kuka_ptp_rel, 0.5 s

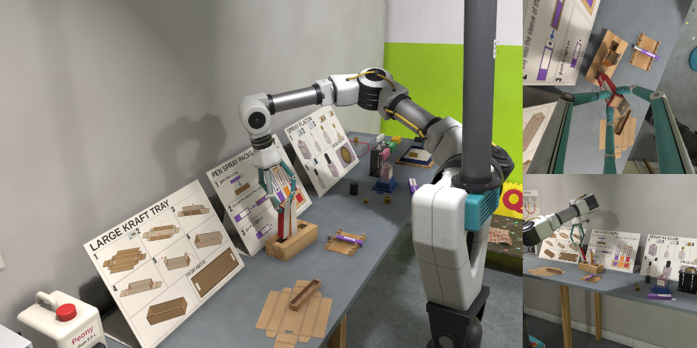R joints 118 20 -111 78 -69 96 53, 557 -68 989, -10 -20 -97, -99 3 10, 19, tips 0 -6 199, 18 10 200, -19 11 199. Torso joints 285. Base. Camera -246 899 1621, 62 -68 -39, -76 -65 -5

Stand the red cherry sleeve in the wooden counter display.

PTP_REL {A1 -1.65, A2 -1.26, A3 -0.63, A4 -3.21, A5 -0.50, A6 -0.23, A7 -0.93}
GRIP(4.3)
